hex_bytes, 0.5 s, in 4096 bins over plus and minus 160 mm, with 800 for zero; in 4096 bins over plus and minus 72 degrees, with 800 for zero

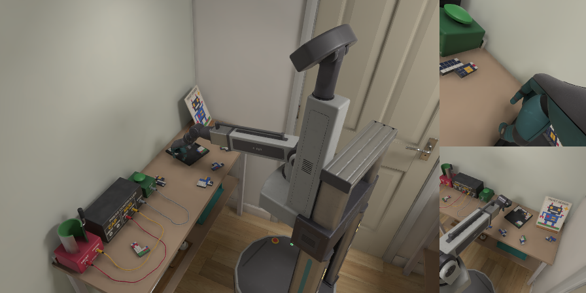R -223 1157 1372, -1 100 1, -95 -1 31, 22, tips 15 18 122, 16 74 123, 6 37 86, -8 32 78, -18 32 70. Base. Camera 1227, 0 62 79, 100 -1 0

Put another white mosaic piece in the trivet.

DE37427CD7FE805696D8F7FF87C7E380C7767F28017EE7EB8007F97EE8087FA7F0800800800
